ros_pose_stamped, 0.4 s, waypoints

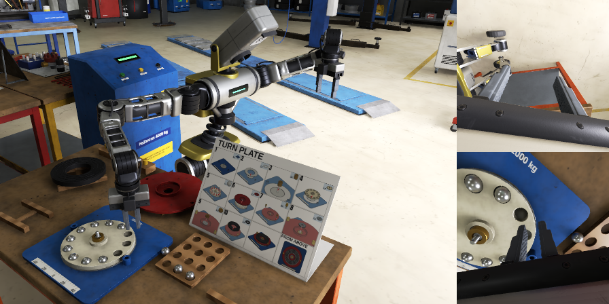R 259 -642 72, 1 0 -100, 56 83 1, 19. L 389 201 317, 0 0 -100, 97 -25 0, 70. Base. Camera 1100 -1151 793, -60 66 -45, 74 68 1
right_pose: {position: {x: 0.2587, y: -0.6416, z: 0.0722}, orientation: {x: 0.291, y: 0.957, z: 0.002, w: 0.004}}
right_gripper: {position: 0.0194}
left_pose: {position: {x: 0.3889, y: 0.2006, z: 0.3173}, orientation: {x: -0.792, y: -0.610, z: -0.001, w: 0.001}}
left_gripper: {position: 0.0703}
base: {forward: 0.0000, left: 0.0000, turn_left: 0.000}

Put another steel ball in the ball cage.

right_pose: {position: {x: 0.2632, y: -0.6405, z: 0.0708}, orientation: {x: 0.280, y: 0.960, z: -0.001, w: -0.002}}
left_pose: {position: {x: 0.3901, y: 0.2005, z: 0.3170}, orientation: {x: -0.792, y: -0.610, z: -0.001, w: 0.001}}
base: {forward: -0.0001, left: 0.0000, turn_left: 0.000}
